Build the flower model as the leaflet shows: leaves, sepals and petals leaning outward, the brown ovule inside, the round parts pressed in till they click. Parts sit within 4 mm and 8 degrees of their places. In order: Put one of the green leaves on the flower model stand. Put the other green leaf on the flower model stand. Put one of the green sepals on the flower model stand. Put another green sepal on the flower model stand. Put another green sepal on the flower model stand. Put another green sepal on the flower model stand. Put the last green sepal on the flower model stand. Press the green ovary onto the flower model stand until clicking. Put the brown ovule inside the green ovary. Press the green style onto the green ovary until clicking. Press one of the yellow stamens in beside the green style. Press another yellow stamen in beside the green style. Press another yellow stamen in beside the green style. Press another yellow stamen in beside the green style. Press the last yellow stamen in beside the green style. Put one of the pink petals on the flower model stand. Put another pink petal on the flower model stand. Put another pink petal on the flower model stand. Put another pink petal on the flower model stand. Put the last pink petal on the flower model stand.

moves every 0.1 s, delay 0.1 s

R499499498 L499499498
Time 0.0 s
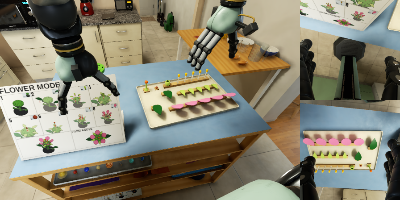C545 R551561357500600499407500464126t500425645i523574647m500574647r477574647e589484290 L456576328500600501594500535126t500576645i523426647m500426647r477426647e408501271 E479545

R499497498 L499497498
R500491498e498493502 L499492499e501493501
R500484498e499485502 L500485499e501485502
R499478499e498479502 L500478498e501480501
R499474498e495478501 L500474497e502478500
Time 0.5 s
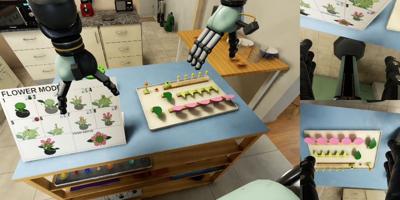C545 R551560357500600499407499464126t500425645i523574647m500574647r477574647e589485290 L456575328500600501594500535126t500576645i523426647m500426647r477426647e408502271 E479545

R499475498e496478501 L499475498e502479500
R499476498e497479502 L499477499e501480501
R500479499e498480503 L499480499e501481501
R500479499e498480502 L500480499e501480501
R499480498e498480502 L500481498e500481501
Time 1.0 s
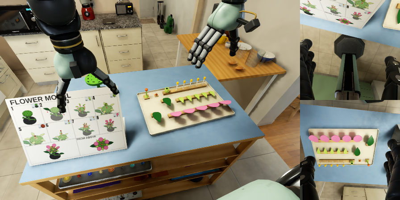C545 R551559357500600499407500464126t500425645i523574647m500574647r477574647e588484290 L456574328500600501594500535126t500576645i523426647m500426647r477426647e408501271 E479545

R499480498e498480502 L499480498e500481501
R499479498e498480503 L499479498e500481501
R499478498e498480503 L499478498e501480501
R499481498e499481503 L499481498e500481502
R500487498e501484504 L499488498e499486503
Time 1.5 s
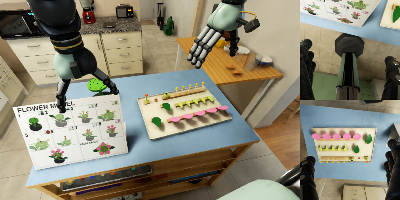C545 R551559357500600499407500464126t500425645i523574647m500574647r477574647e588484290 L456574328500600501594500535126t500576645i523426647m500426647r477426647e408501271 E479545

Re501492504
hold
hold
hold
hold
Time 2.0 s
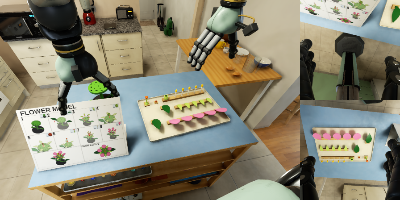C545 R551561357500600499407499464126t500425645i523574647m500574647r477574647e589484290 L456576328500600501594500535126t500576645i523426647m500426647r477426647e407501271 E479545

L500498498 E502500
E517500
E543501
R499499499 E576501
E607502
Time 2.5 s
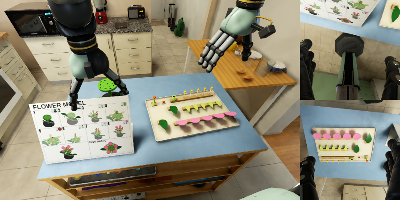C545 R564561351500600499403500474126t500425645i523574647m500574647r477574647e595484280 L467576332500600501597500525126t500576645i523426647m500426647r477426647e413501281 E485545

E632502
E648502
E653502
E646502
E629502
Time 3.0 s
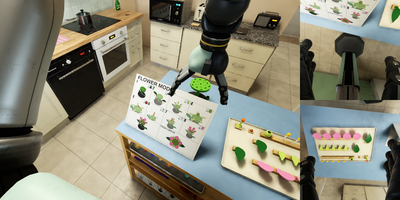C546 R629561277499600500411500546126t500425645i523574647m500574647r477574647e604484204 L544576328500600501589500454126t500576645i523426647m500426647r477426647e470501326 E527545

E605501
E572501
hold
hold
hold
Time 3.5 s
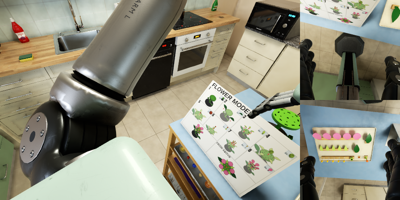C546 R637560214499600500441500581126t500425645i523574647m500574647r477574647e582483160 L583576298501600500559500419126t500576645i523426647m500426647r477426647e516501329 E554546

hold
hold
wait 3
B499503497
B498507493
B497512489
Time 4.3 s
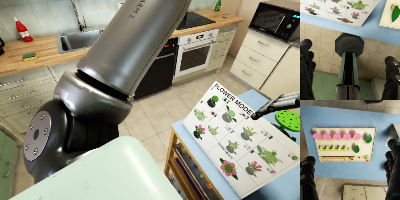C546 R636561213499600500442499581126t500425645i523574647m500574647r477574647e581483159 L584576297500600501558500418126t500576645i523426647m500426647r477426647e516501329 E554546

B497516486
B496520483
B495523479
B494527476
B493530472
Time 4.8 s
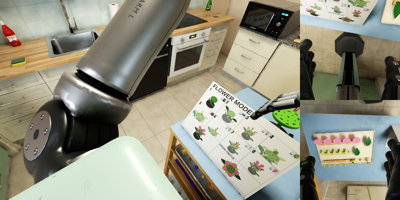C546 R636560213499600500442500581126t500425645i523574647m500574647r477574647e583483159 L584575297501600500558500418126t500576645i523426647m500426647r477426647e517501329 E554546

B493534468
B492538466
B492542463
B491545459
B491548456
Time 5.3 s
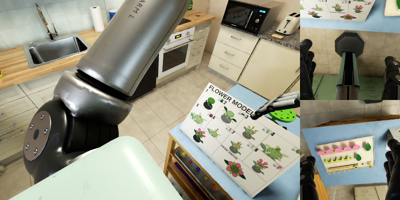C546 R636560213499600500442499581126t500425645i523574647m500574647r477574647e584483159 L584575297501600501558500418126t500576645i523426647m500426647r477426647e517501329 E554546

B490551454
B489553452
B489556448
B489559446
B488562445
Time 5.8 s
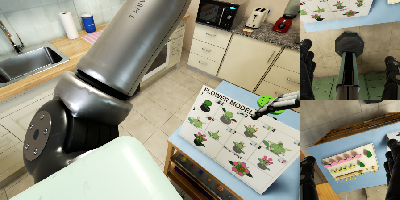C546 R636561213499600500442499581126t500425645i523574647m500574647r477574647e585483159 L584575297501600501558500418126t500576645i523426647m500426647r477426647e517501328 E554546

B488565442
B488566440
B488567439
B487569437
B488569437
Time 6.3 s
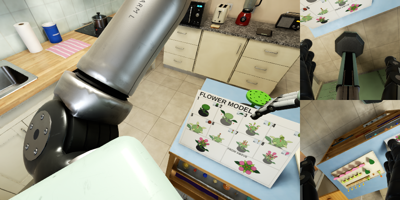C546 R637560213499600500442499581126t500425645i523574647m500574647r477574647e586483159 L584575297501600501558500418126t500576645i523426647m500426647r477426647e517501328 E554546

B487571436
B487573434
B487574433
B487574434
B487575432
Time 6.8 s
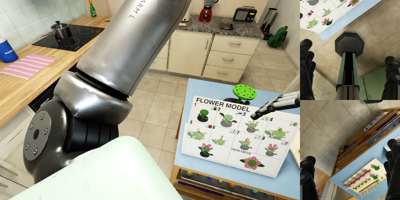C546 R637560213499600500442499581126t500425645i523574647m500574647r477574647e586484159 L584575297501600501558500418126t500576645i523426647m500426647r477426647e518501328 E554546

B487575432
B487573433
B487573434
B487573434
B487572435
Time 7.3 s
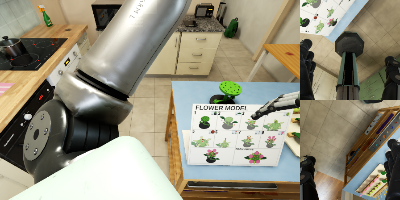C546 R637560213499600500442499581126t500425645i523574647m500574647r477574647e586484159 L584575297501600501558500418126t500576645i523426647m500426647r477426647e518501327 E554546

B487572435
B488569437
B488569437
B488567439
B487566441
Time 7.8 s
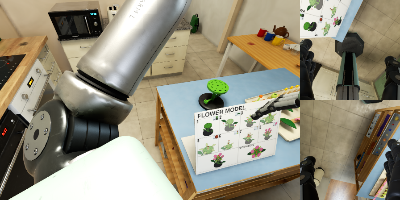C546 R637560213499600500442499581126t500425645i523574647m500574647r477574647e586484159 L584575297501600501558500418126t500576645i523426647m500426647r477426647e518501327 E554546

B488563443
B489561444
B489558448
B489556449
B490554451
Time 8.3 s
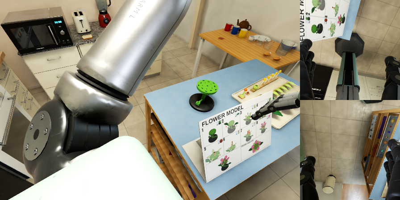C546 R637560213499600500442499581126t500425645i523574647m500574647r477574647e585484159 L584575297501600501558500418126t500576645i523426647m500426647r477426647e518501328 E554546

B490549455
B490548457
B491544460
B492541462
B493536467
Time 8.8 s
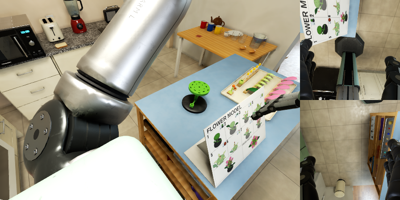C546 R637560213499600500442500581126t500425645i523574647m500574647r477574647e584483159 L584575297501600500558500418126t500576645i523426647m500426647r477426647e518501328 E554546

B493533470
B493530473
B494527476
B495522480
B496518483
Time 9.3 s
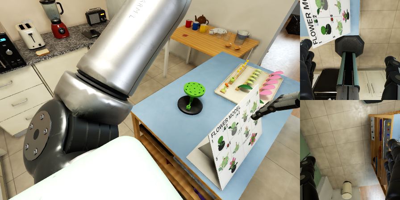C546 R637560213499600500442500581126t500425645i523574647m500574647r477574647e583483159 L584575297501600500558500418126t500576645i523426647m500426647r477426647e517501328 E554546

B497514487
B498511490
B498507494
hold
hold
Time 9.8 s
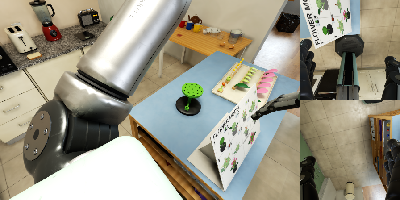C546 R637560213499600500442500581126t500425645i523574647m500574647r477574647e582483159 L584576297501600500558500418126t500576645i523426647m500426647r477426647e517501329 E554546

hold
hold
hold
hold
hold
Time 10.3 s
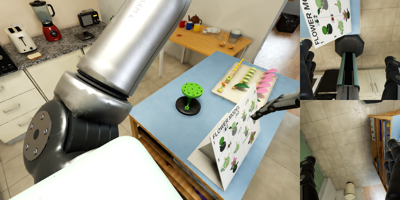C546 R637561213499600500442499581126t500425645i523574647m500574647r477574647e581483159 L584576297501600501558500418126t500576645i523426647m500426647r477426647e517501329 E554546

B499502498
B497505495
B494509491
B491513488
B489517485
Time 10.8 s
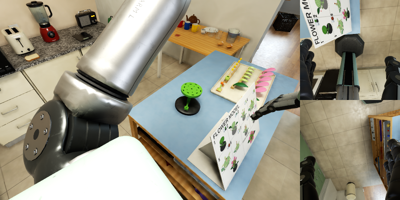C546 R636561213499600500442499581126t500425645i523574647m500574647r477574647e581483159 L583576297500600501558500418126t500576645i523426647m500426647r477426647e516501329 E554546

B486520481
B484524477
B482527474
B481531471
B479534468
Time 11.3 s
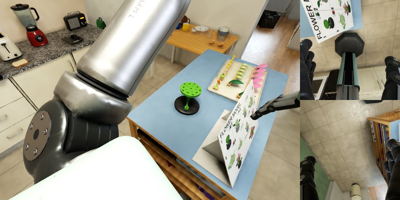C546 R636560213499600500442499581126t500425645i523574647m500574647r477574647e583483159 L584575297501600501558500418126t500576645i523426647m500426647r477426647e517501329 E554546

B476538464
B474540461
B472543459
B471546456
B470549454
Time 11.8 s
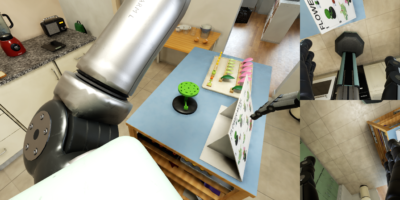C546 R636560213499600500442499581126t500425645i523574647m500574647r477574647e584483160 L583575297501600501558500418126t500576645i523426647m500426647r477426647e517501329 E554546

B468551452
B466554449
B466556448
B465558446
B464559445
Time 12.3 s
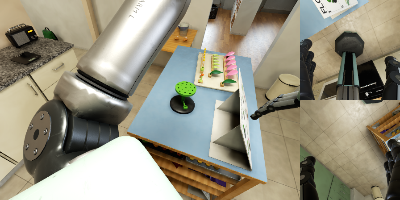C546 R636560213499600500442499581126t500425645i523574647m500574647r477574647e586483160 L584575297501600501558500418126t500576645i523426647m500426647r477426647e518501329 E554546

B463560443
B463561443
B462563441
B462563441
B461564440
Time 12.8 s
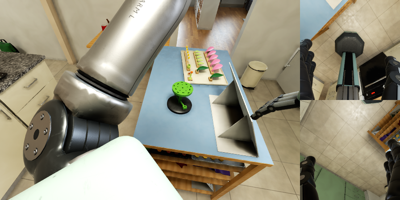C546 R636561213499600500442499581126t500425645i523574647m500574647r477574647e586483160 L584575297501600501558500418126t500576645i523426647m500426647r477426647e518501329 E554546

B461564440
B461564440
B461565439
B462563441
B462563441
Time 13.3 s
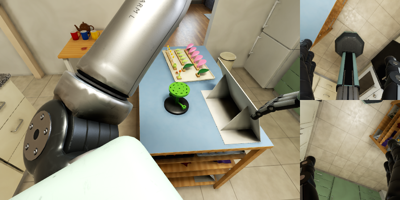C546 R637560213499600500442499581126t500425645i523574647m500574647r477574647e587484160 L584575297501600501558500418126t500576645i523426647m500426647r477426647e519501329 E554546

B462562443
B463561443
B464559444
B465558446
B465557447
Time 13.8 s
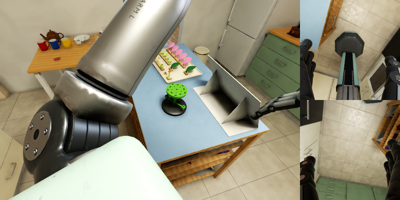C546 R637560213499600500442499581126t500425645i523574647m500574647r477574647e587483160 L584575297501600501558500418126t500576645i523426647m500426647r477426647e519501329 E554546

B467553449
B468551452
B469549454
B471547456
B473543459
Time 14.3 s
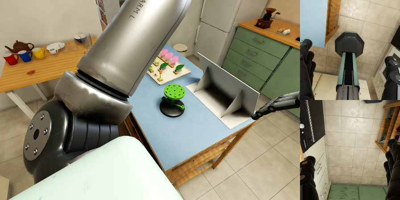C546 R637560213499600500442499581126t500425645i523574647m500574647r477574647e585484160 L584575297501600501558500418126t500576645i523426647m500426647r477426647e518501329 E554546

B474541461
B476538464
B478535467
B480531471
B482528473
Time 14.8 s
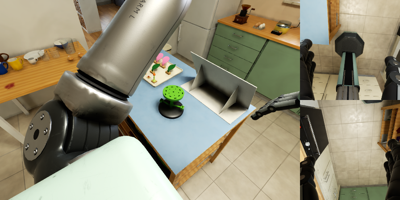C546 R637560213499600500442500581126t500425645i523574647m500574647r477574647e585484159 L584575297501600500558500418126t500576645i523426647m500426647r477426647e518501329 E554546

B484524476
B487520480
B489516484
B491513488
B493510491
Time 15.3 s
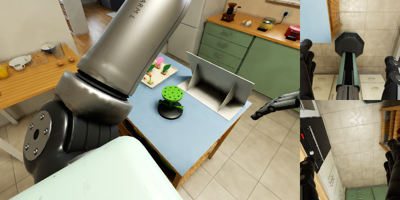C546 R637560213499600500442500581126t500425645i523574647m500574647r477574647e583483159 L584575297501600500558500418126t500576645i523426647m500426647r477426647e518501329 E554546

B496506495
hold
hold
hold
hold
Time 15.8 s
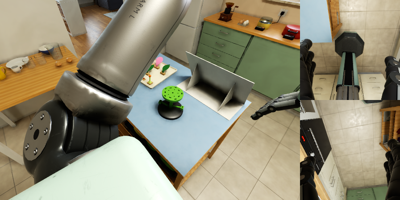C546 R637560213499600500442500581126t500425645i523574647m500574647r477574647e581483159 L584576297501600500558500418126t500576645i523426647m500426647r477426647e517501329 E554546

hold
hold
hold
hold
hold
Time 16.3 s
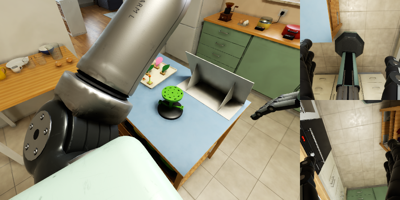C546 R636560213499600500442500581126t500425645i523574647m500574647r477574647e581483159 L584575297501600500558500418126t500576645i523426647m500426647r477426647e517501329 E554546

hold
B499502499
B497506496
B495511491
B492518487
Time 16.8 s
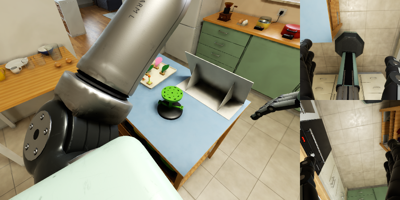C546 R636561213499600500442499581126t500425645i523574647m500574647r477574647e581483159 L583576297500600501558500418126t500576645i523426647m500426647r477426647e516501329 E554546

B489524483
B487529479
B485534475
B483539471
B481544468
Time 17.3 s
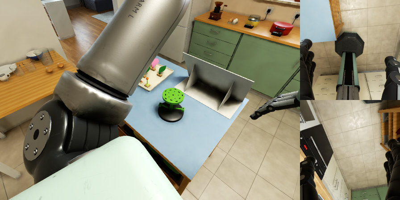C546 R636560213499600500442500581126t500425645i523574647m500574647r477574647e583483159 L583575297501600500558500418126t500576645i523426647m500426647r477426647e517501329 E554546

B479549465
B477552462
B476556459
B475559457
B474563455
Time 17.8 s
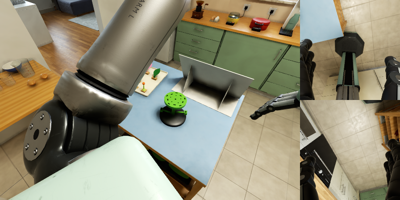C546 R636560213499600500442499581126t500425645i523574647m500574647r477574647e585483159 L584575297501600501558500418126t500576645i523426647m500426647r477426647e518501329 E554546

B473565453
B473565453
B472567451
B472568450
B472567451
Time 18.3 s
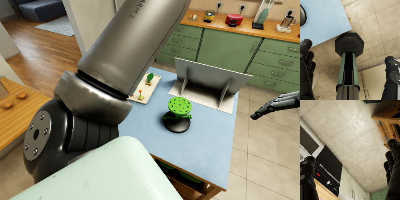C546 R636561213499600500442499581126t500425645i523574647m500574647r477574647e586483159 L584576297501600501558500418126t500576645i523426647m500426647r477426647e518501328 E554546

B472567452
B472566452
B473564453
B474562455
B475559458
